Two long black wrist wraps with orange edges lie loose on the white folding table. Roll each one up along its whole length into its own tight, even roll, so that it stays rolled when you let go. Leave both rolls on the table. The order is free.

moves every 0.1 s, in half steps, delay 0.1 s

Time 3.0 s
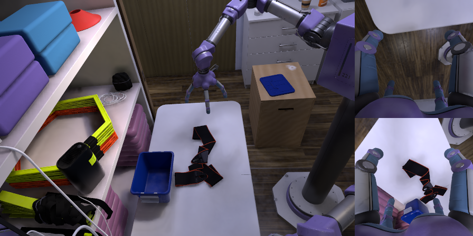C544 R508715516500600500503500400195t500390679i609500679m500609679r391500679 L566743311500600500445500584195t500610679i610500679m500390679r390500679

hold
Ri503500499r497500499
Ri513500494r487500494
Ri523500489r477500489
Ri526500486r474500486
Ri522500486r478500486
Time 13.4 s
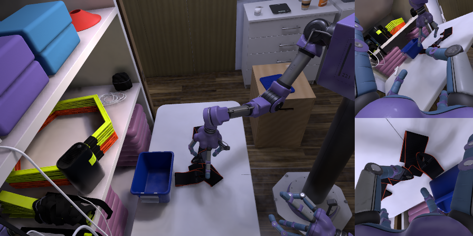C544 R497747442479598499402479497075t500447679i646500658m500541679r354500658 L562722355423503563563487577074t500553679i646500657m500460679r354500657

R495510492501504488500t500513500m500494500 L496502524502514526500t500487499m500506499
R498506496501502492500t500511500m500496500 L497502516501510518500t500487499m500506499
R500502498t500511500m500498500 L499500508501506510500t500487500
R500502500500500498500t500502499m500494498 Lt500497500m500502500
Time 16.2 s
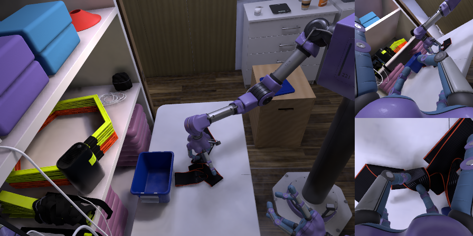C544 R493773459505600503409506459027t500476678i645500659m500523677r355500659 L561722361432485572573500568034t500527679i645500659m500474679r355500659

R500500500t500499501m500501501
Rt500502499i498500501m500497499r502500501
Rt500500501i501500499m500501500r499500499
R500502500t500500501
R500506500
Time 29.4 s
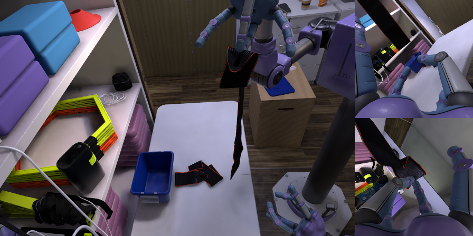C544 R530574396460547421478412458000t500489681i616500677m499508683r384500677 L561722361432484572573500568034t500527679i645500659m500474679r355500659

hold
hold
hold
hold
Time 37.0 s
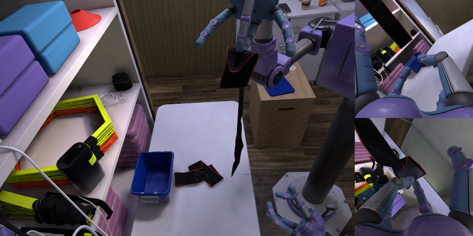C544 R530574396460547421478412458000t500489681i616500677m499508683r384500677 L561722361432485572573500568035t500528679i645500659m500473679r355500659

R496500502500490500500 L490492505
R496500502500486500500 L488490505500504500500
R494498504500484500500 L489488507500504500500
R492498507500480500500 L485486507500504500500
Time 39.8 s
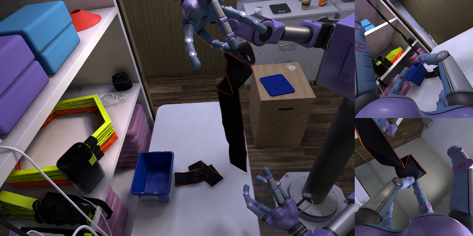C544 R524574399551547428527412461000t500489681i616500677m499508683r384500677 L542705370446485583584500555040t500530679i645500659m500470679r355500659

hold
hold
hold
hold
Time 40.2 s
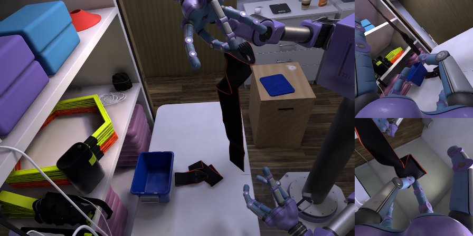C544 R524574399551547428527412461000t500489681i616500677m499508683r384500677 L542704370446485583584500555040t500530679i645500659m500470679r355500659

hold
hold
hold
hold
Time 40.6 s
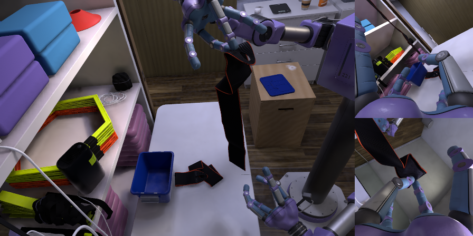C544 R524574399550547428527412461000t500489681i616500677m499508683r384500677 L542704370446485583584500555040t500530679i645500659m500470679r355500659

hold
hold
hold
hold
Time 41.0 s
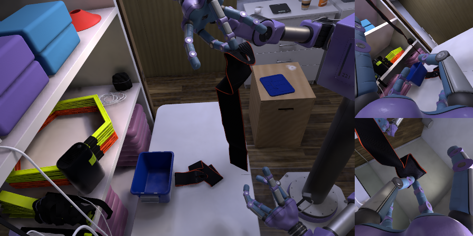C544 R524574399550547428527412461000t500489681i616500677m499508683r384500677 L542704370446485583584500555040t500530679i645500659m500470679r355500659

hold
hold
hold
hold
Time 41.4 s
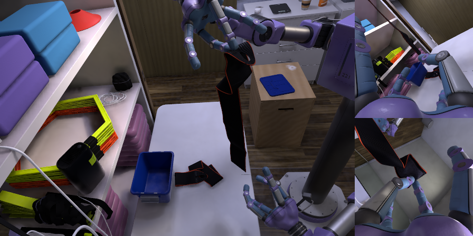C544 R524574399550547428527412461000t500489681i616500677m499508683r384500677 L542704370446485583584500555040t500530679i645500659m500470679r355500659

hold
hold
hold
hold
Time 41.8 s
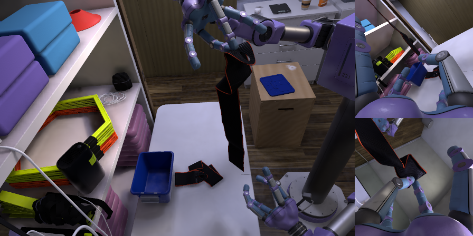C544 R524574399550547428527412461000t500489681i616500677m499508683r384500677 L542704370446485583584500555040t500530679i645500659m500470679r355500659

hold
hold
hold
hold
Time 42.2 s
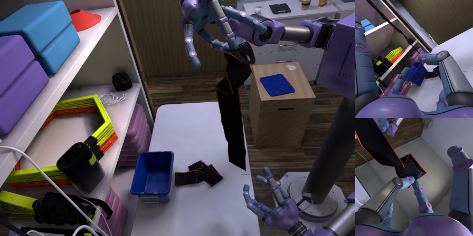C544 R524574399550547428527412461000t500489681i616500677m499508683r384500677 L542704370446485583584500555040t500530679i645500659m500470679r355500659

hold
hold
hold
hold
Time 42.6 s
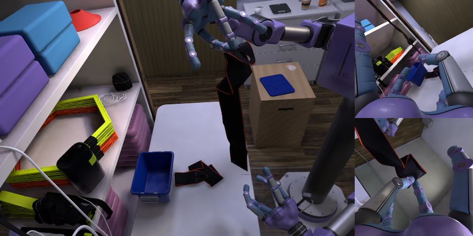C544 R524574399550547428527412461000t500489681i616500677m499508683r384500677 L542704370446485583584500555040t500530679i645500659m500470679r355500659

hold
hold
hold
hold
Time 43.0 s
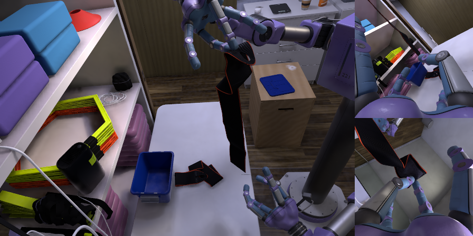C544 R524574399550547428527412461000t500489681i616500677m499508683r384500677 L542704370446485583584500555040t500530679i645500659m500470679r355500659

hold
hold
hold
hold
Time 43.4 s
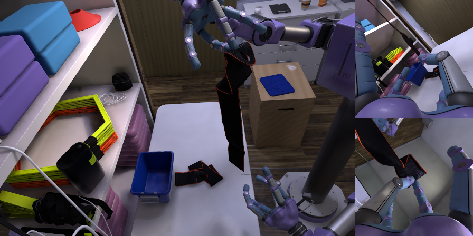C544 R524574399550547428527412461000t500489681i616500677m499508683r384500677 L542704370446485583584500555040t500530679i645500659m500470679r355500659

hold
hold
hold
hold
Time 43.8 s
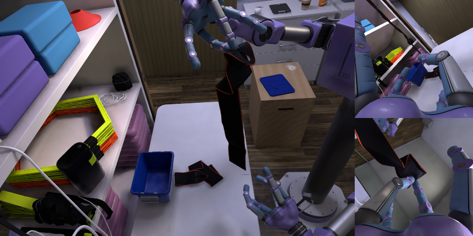C544 R524574399550547428527412461000t500489681i616500677m499508683r384500677 L542704370446485583584500555040t500530679i645500659m500470679r355500659

hold
hold
hold
hold
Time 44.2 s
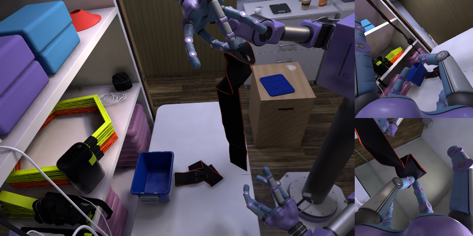C544 R524574399550547428527412461000t500489681i616500677m499508683r384500677 L542704370446485583584500555040t500530679i645500659m500470679r355500659

hold
hold
hold
hold
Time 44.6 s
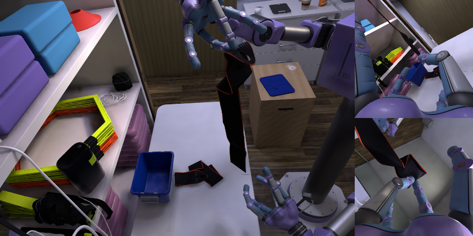C544 R524574399550547428527412461000t500489681i616500677m499508683r384500677 L542704370446485583584500555040t500530679i645500659m500470679r355500659

hold
hold
hold
hold
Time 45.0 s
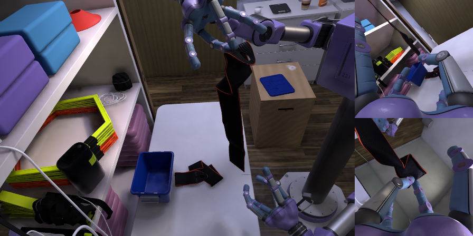C544 R524574399550547428527412461000t500489681i616500677m499508683r384500677 L542704370446485583584500555040t500530679i645500659m500470679r355500659

hold
hold
hold
hold
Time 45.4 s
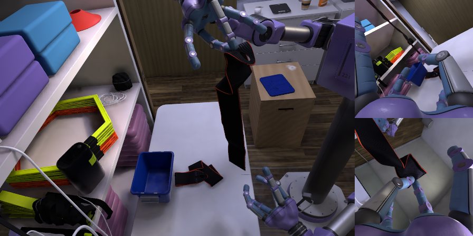C544 R524574399550547428527412461000t500489681i616500677m499508683r384500677 L542704370446485583584500555040t500530679i645500659m500470679r355500659

hold
hold
hold
hold
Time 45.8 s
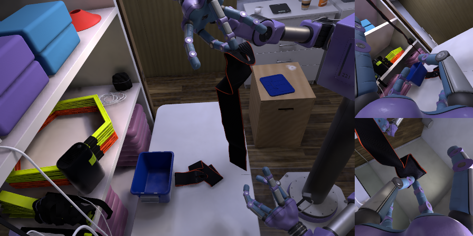C544 R524574399550547428527412461000t500489681i616500677m499508683r384500677 L542704370446485583584500555040t500530679i645500659m500470679r355500659

hold
hold
hold
hold
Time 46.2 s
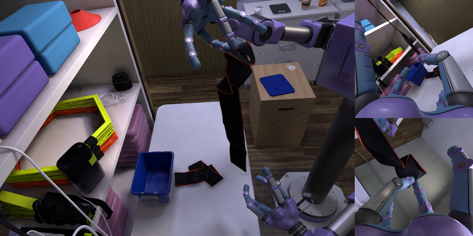C544 R524574399550547428527412461000t500489681i616500677m499508683r384500677 L542704370446485583584500555040t500530679i645500659m500470679r355500659

hold
hold
hold
hold
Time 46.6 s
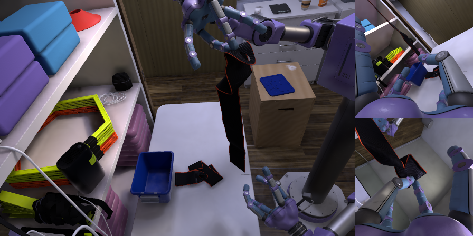C544 R524574399550547428527412461000t500489681i616500677m499508683r384500677 L542704370446485583584500555040t500530679i645500659m500470679r355500659

hold
hold
hold
hold
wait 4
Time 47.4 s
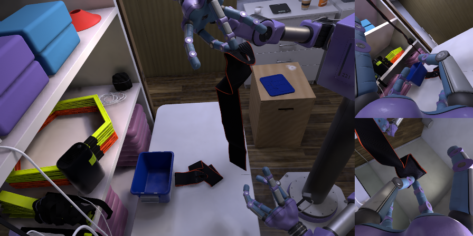C544 R524574399550547428527412461000t500489681i616500677m499508683r384500677 L542704370446485583584500555040t500530679i645500659m500470679r355500659

hold
hold
hold
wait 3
L497496514496498498500t500496500m500505500
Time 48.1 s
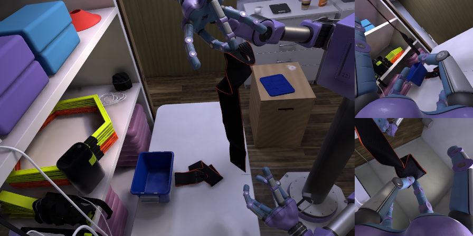C544 R524574399550547428527412461000t500489681i616500677m499508683r384500677 L542704370446485583584500555040t500530679i645500659m500470679r355500659

L494490529492496495500
L491488543489494491500t500496500
L490488547487492491500t500496498i500500499m500506497r500500499
L487492543490494495500t500501500i501500499m500501500r499500499
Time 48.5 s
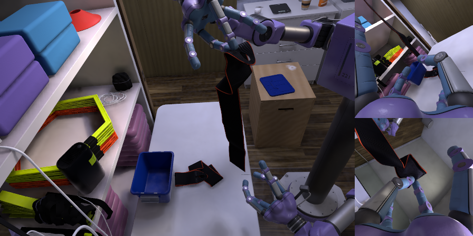C544 R524574399551547428527412461000t500489681i616500677m499508683r384500677 L541703376443491582582500557032t500526679i645500659m500475679r355500659

L485494533496498496500t500497499i501500499m500506498r499500499
L484498523t500494498i498500501m500509496r502500501
L489500517500500500500t500492496i494500505m500512494r506500505
L495500510t500502502i505500496m500495502r495500496
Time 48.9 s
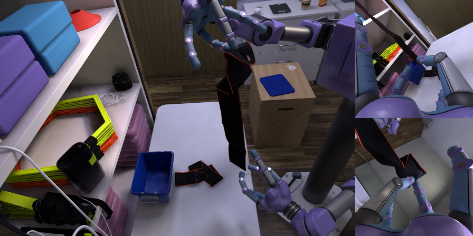C544 R524574399551547428527412461000t500489681i616500677m499508683r384500677 L538702383441497581581500559023t500523677i642500662m500480677r359500662

Li509500492r490500492
Li508500493r492500492
Li505500496r496500497
Li504500496
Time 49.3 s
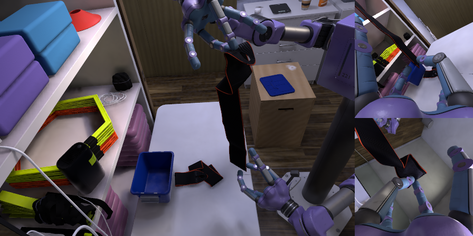C544 R524574399550547428527412461000t500489681i616500677m499508683r384500677 L537702385441497581581500559028t500524679i643500660m500477678r355500659

Li502500498
Li501500499
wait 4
Lt500498500m500500501
L498500504t500497499i499500501m500502499r501500501
L495498508t500494497i495500504m500507496r505500505
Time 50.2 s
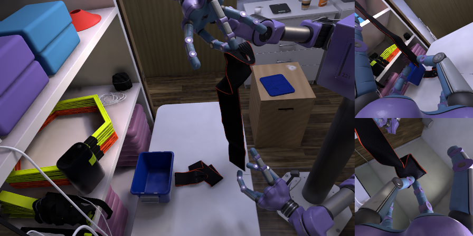C544 R524574399550547428527412461000t500489681i616500677m499508683r384500677 L537702384441497581581500559029t500524679i646500657m500476679r354500657

Lt500495500i500500499m500505500r499500500
Li501500499m500502501r499500499
Lt500498501m500501502
Lt500496500m500504500
